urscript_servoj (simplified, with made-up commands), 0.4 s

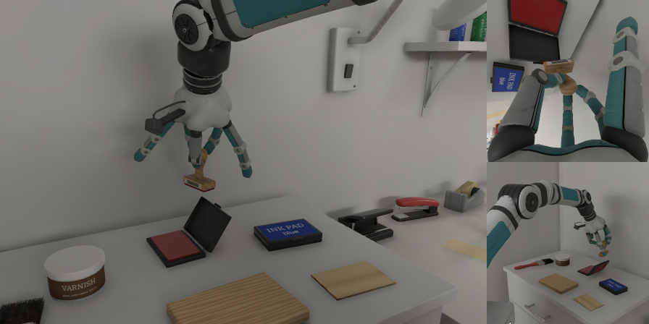R joints -64 48 52 -20 56 58, 475 688 1025, 43 25 -87, 86 17 48, 26, tips 0 -20 147, 100 -32 140, 13 18 148, -13 17 147, -90 -29 145. Torso joints 608. Camera -162 411 1202, 92 28 -27, 29 -96 0
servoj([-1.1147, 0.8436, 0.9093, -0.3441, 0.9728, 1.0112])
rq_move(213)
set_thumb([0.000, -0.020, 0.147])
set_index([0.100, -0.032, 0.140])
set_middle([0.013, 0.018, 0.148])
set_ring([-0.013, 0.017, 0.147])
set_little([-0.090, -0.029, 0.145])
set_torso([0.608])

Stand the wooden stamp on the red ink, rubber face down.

servoj([-1.2368, 0.9122, 0.8935, -0.4687, 1.0441, 1.3633])
rq_move(237)
set_thumb([0.000, -0.008, 0.141])
set_middle([0.005, 0.007, 0.142])
set_ring([-0.006, 0.009, 0.142])
set_little([-0.089, -0.029, 0.145])
